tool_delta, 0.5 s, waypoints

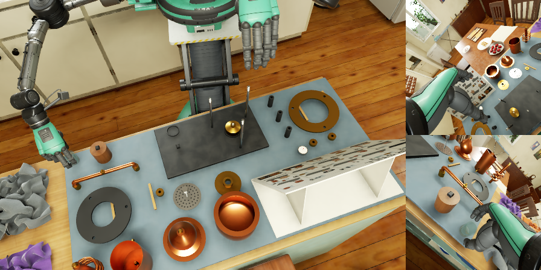R -508 868 464, 0 100 0, 48 0 -88, 54, tips 15 13 125, 24 81 125, 6 81 125, -10 40 66, -22 39 60. L 65 469 511, 0 100 0, -9 0 100, 96, tips 15 12 123, 21 -106 124, 4 -106 125, -13 -107 122, -28 -104 102. Base. Camera 929, -6 85 52, 100 7 0

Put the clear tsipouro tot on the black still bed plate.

R499500513500500500498t500503500i500498500m500498500r499500500l500500500 L500500500
